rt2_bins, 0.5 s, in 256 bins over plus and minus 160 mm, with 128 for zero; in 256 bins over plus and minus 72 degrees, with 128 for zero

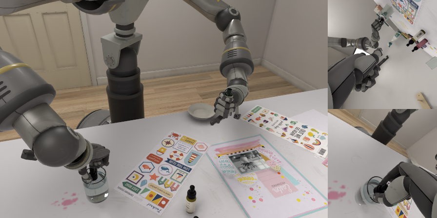R 281 -474 835, 0 0 -100, -26 97 0, 8, tips 12 24 104, 13 52 106, 5 38 52, -9 36 47, -18 35 43. L 547 -196 921, 64 -76 12, 77 63 -10, 0, tips 45 -84 65, 20 -39 47, 4 -28 51, -10 -27 50, -24 -36 60. Camera 635 -760 1293, -40 74 -54, 88 48 0

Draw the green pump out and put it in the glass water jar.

0 128 128 128 128 128 128 219 127 119 130 126 139 131 128 128 128 128 128 128 128 128 128 128 128 128 128 128 128 255 128 128 128 128 128 128 128 128 128 128 128 128 128 128 128
